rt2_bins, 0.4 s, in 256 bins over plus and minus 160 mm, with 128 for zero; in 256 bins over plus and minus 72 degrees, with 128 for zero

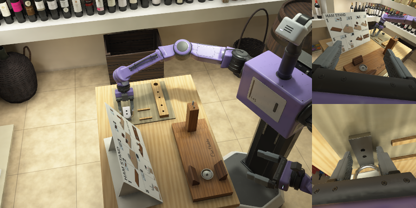R 611 -485 33, 15 32 -94, -90 43 0, 54. L 488 250 342, 39 -90 -19, -92 -40 1, 94. Camera 1109 550 1311, -38 -56 -73, -82 57 -1

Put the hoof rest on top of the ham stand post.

0 129 128 126 127 128 127 217 128 128 128 128 128 128 0
